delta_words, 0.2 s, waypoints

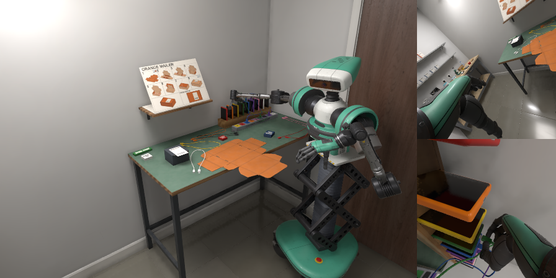R 238 736 2323, 73 46 50, -57 0 82, 1, tips 18 36 106, 18 58 108, 6 45 63, -10 43 56, -22 42 51. L 412 635 1100, -26 96 6, 94 27 -20, 96, tips 15 12 123, 21 -106 124, 4 -106 125, -13 -107 122, -28 -104 102. Base. Camera 1763, -2 42 91, 100 4 0

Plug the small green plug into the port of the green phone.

R down 1 away 1 tipnear 1 tipright 1 close 1t503518489i504483490m500500500r500500500l500500500 L away 1 B500500500
